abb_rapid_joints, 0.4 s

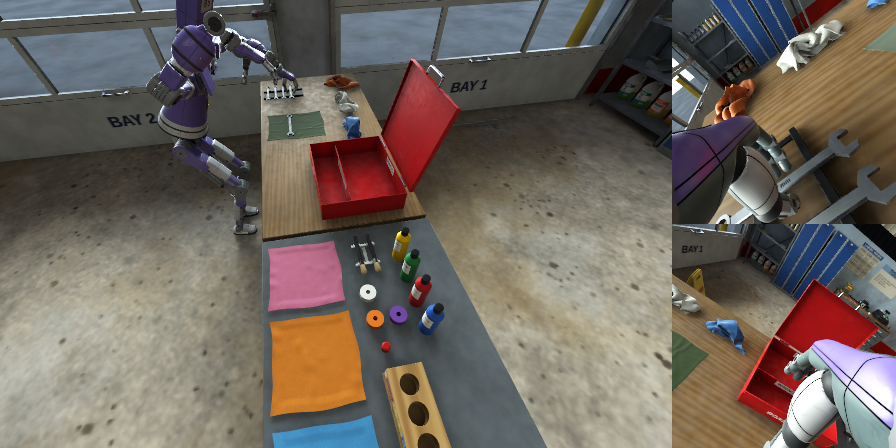R joints 32 106 35 99 104 -90 17, 410 -413 1265, 0 0 -100, 100 0 0, 96, tips 15 -12 123, 21 106 124, 4 106 125, -13 107 122. L joints 101 80 -92 117 49 -49 54, 486 332 883, 0 0 -100, -100 -1 0, 28, tips 15 -26 124, 21 -69 125, 4 -69 125, -12 -70 121. Torso joints 418. Base. Camera 578 -1569 1734, 6 64 -76, 99 -12 -2
T_ROB_R: MoveAbsJ [32.3,106.2,34.9,98.5,103.8,-89.9,17.5], vmax, fine, tool0;
T_ROB_R: g_MoveTo 96.0;
T_ROB_R: Set_thumb [14.9,-12.0,123.1];
T_ROB_R: Set_index [21.1,105.7,124.2];
T_ROB_R: Set_middle [4.0,106.3,125.3];
T_ROB_R: Set_ring [-12.5,106.7,121.6];
T_ROB_L: MoveAbsJ [101.3,80.1,-92.5,117.0,49.0,-49.1,53.7], vmax, fine, tool0;
T_ROB_L: g_MoveTo 27.9;
T_ROB_L: Set_thumb [15.0,-25.8,124.1];
T_ROB_L: Set_index [20.8,-68.6,125.0];
T_ROB_L: Set_middle [3.7,-68.6,125.0];
T_ROB_L: Set_ring [-12.2,-69.7,121.5];
Set_torso [417.5];
Set_base [0.0,0.0,0.0];

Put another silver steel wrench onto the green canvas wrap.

T_ROB_L: MoveAbsJ [101.3,80.1,-92.4,117.1,48.9,-49.1,53.8], vmax, fine, tool0;
T_ROB_L: g_MoveTo 20.7;
T_ROB_L: Set_thumb [14.9,-28.9,124.2];
T_ROB_L: Set_index [20.8,-64.6,125.0];
T_ROB_L: Set_middle [3.7,-64.5,125.0];
T_ROB_L: Set_ring [-12.2,-64.7,121.5];
Set_base [0.0,-0.1,0.0];
